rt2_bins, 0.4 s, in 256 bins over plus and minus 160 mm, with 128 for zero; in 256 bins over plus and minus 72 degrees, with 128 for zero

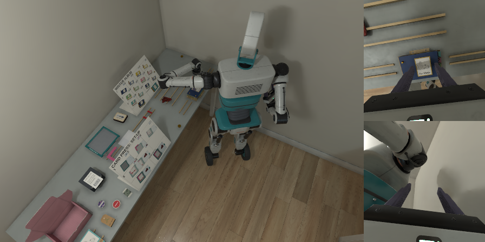R 116 -241 250, 41 18 89, 60 -79 -12, 90. L 318 270 65, 0 0 -100, 78 -62 0, 69. Base. Camera -903 473 1487, 53 -2 -85, -13 -99 -6

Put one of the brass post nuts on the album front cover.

0 128 128 128 128 128 128 76 192 141 144 140 118 109 144 128 128 128
